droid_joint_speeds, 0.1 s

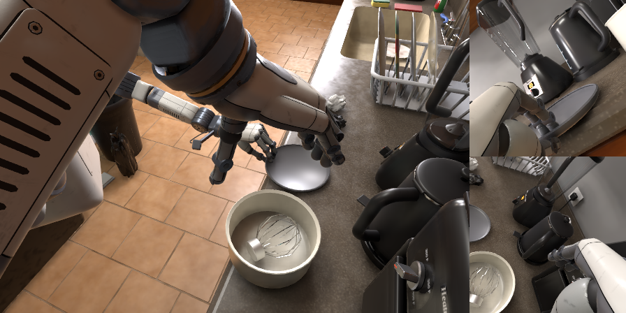R joints 21 108 23 120 -73 86 -145, 334 -290 364, 0 0 -100, 100 0 0, 96, tips 15 -12 123, 21 106 124, 4 106 125, -13 107 122, -28 104 102. L joints 33 37 -64 84 28 9 20, 515 10 8, 48 -52 -71, -50 50 -71, 4, tips 15 -38 124, 23 -56 125, 6 -58 125, -10 -40 61, -21 -40 55. Torso joints 653. Camera 221 -479 588, 26 65 -71, 92 -38 -2

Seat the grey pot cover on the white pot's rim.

[0.00, 0.00, 0.00, 0.00, 0.00, 0.00, 0.00, 0.00, 0.000, 0.000, 0.000, 0.000, 0.000, 0.000, 0.000, 0.000, 0.000, 0.000, 0.000, 0.000, 0.000, 0.000, 0.000, -0.17, -0.04, 0.19, -0.02, -0.06, 0.26, -0.14, 1.00, -0.001, -0.011, 0.002, 0.000, 0.000, 0.000, 0.000, 0.000, 0.000, 0.000, 0.000, 0.000, 0.000, -0.005, -0.014, 0.000]
